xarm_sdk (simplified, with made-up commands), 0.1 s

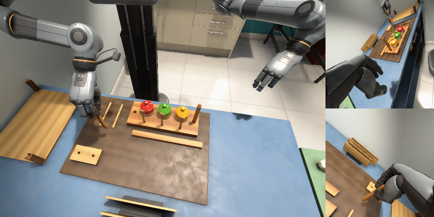R 515 -54 195, 11 -2 -99, 99 -9 11, 6, tips 17 34 123, 24 54 124, 6 59 124, -13 42 57. L 355 550 189, 0 1 -100, -72 70 1, 32, tips 17 -23 123, 26 -71 124, 6 -71 124, -13 -40 66. Base. Camera 785 184 631, -55 -2 -83, -4 100 0
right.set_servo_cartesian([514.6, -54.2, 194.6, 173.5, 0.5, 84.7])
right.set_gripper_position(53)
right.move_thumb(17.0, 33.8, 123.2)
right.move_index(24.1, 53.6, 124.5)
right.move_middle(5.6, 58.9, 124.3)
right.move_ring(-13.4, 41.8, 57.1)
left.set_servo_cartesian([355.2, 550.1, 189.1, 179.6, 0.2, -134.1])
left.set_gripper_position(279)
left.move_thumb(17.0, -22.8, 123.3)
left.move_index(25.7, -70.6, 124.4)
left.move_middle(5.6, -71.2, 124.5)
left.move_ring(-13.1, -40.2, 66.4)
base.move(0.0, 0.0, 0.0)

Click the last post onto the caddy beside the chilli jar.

right.set_servo_cartesian([478.6, -18.8, 197.5, 173.6, 0.5, 90.2])
right.set_gripper_position(0)
right.move_thumb(17.8, 45.0, 119.5)
right.move_index(23.1, 48.3, 122.5)
right.move_middle(5.6, 52.4, 122.1)
right.move_ring(-13.2, 41.2, 57.4)
left.set_servo_cartesian([355.1, 550.3, 188.9, 179.6, 0.2, -134.1])
left.set_gripper_position(281)
left.move_thumb(17.1, -22.0, 123.8)
left.move_index(26.1, -70.5, 124.4)
left.move_middle(5.6, -71.2, 124.4)
left.move_ring(-13.3, -40.7, 66.6)
